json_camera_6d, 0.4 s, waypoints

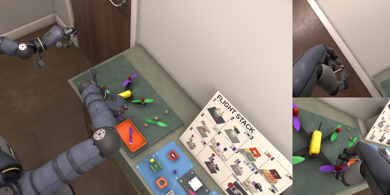R -136 55 1362, -6 54 84, 100 -3 10, 16, tips 15 31 124, 24 62 125, 6 63 125, -10 42 59, -22 40 53. L -325 -265 1379, 65 -3 76, -54 69 49, 10, tips 18 -29 106, 18 -65 108, 6 -44 74, -10 -40 66, -21 -39 60. Camera 1246, 6 -54 -84
{"right": {"position": [-0.136, 0.055, 1.362], "rotation": [-0.075, -0.841, 0.536, 0.995, -0.029, 0.095], "gripper": 0.016, "thumb": [0.015, 0.031, 0.124], "index": [0.024, 0.062, 0.125], "middle": [0.006, 0.063, 0.125], "ring": [-0.010, 0.042, 0.059], "little": [-0.022, 0.040, 0.053]}, "left": {"position": [-0.325, -0.265, 1.379], "rotation": [0.542, 0.723, -0.428, -0.536, 0.690, 0.486], "gripper": 0.010, "thumb": [0.018, -0.029, 0.106], "index": [0.018, -0.065, 0.108], "middle": [0.006, -0.044, 0.074], "ring": [-0.010, -0.040, 0.066], "little": [-0.021, -0.039, 0.060]}}

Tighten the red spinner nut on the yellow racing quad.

{"right": {"position": [-0.135, 0.056, 1.362], "rotation": [-0.787, -0.544, 0.290, 0.613, -0.642, 0.461], "gripper": 0.017, "thumb": [0.015, 0.031, 0.124], "index": [0.024, 0.063, 0.125], "middle": [0.006, 0.063, 0.125], "ring": [-0.010, 0.041, 0.064], "little": [-0.021, 0.039, 0.056]}, "left": {"position": [-0.325, -0.264, 1.379], "rotation": [0.543, 0.723, -0.427, -0.537, 0.690, 0.486], "gripper": 0.010, "thumb": [0.017, -0.028, 0.106], "index": [0.018, -0.065, 0.108], "middle": [0.006, -0.044, 0.074], "ring": [-0.010, -0.040, 0.066], "little": [-0.021, -0.039, 0.059]}}
